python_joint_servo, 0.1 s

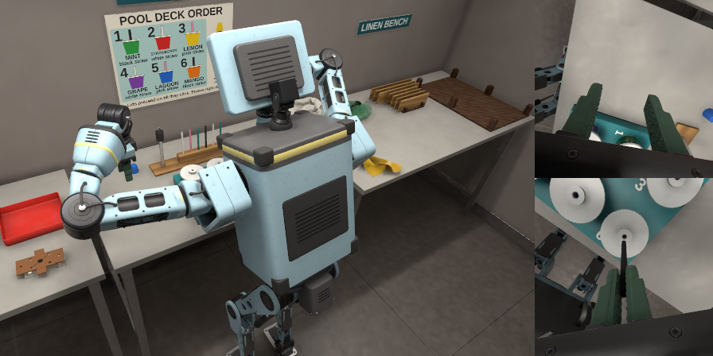R joints 139 29 -88 133 119 -84 55, 271 -82 257, 0 1 -100, 75 -67 -1, 7. L joints 142 85 -97 124 -73 109 -44, 331 409 265, 0 0 -100, 100 6 0, 46. Torso joints 457. Base. Camera -671 648 1086, 59 -49 -64, -58 -81 9
right.servo_j([2.421, 0.512, -1.543, 2.329, 2.070, -1.464, 0.954])
right.gripper.move(0.007)
left.servo_j([2.486, 1.480, -1.686, 2.168, -1.269, 1.903, -0.774])
left.gripper.move(0.046)
torso.move(0.457)
base.move(0.000, 0.000, 0.000)

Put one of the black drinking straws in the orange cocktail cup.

right.servo_j([2.408, 0.510, -1.556, 2.336, 2.048, -1.455, 0.959])
right.gripper.move(0.000)
